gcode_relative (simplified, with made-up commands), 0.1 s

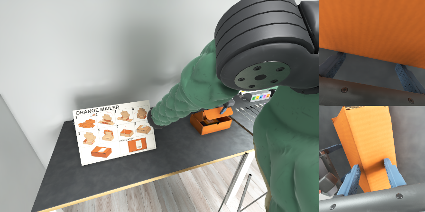R 670 88 169, 27 13 -95, -85 -43 -30, 48. L 784 172 61, -13 -6 -99, -45 89 0, 100. Base. Camera -222 378 700, 85 11 -51, 13 -99 1

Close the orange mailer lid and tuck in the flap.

T1 G91 G1 X2.1 Y0.9 Z-7.3 A0.0 B-1.1 C0.5 S48.1
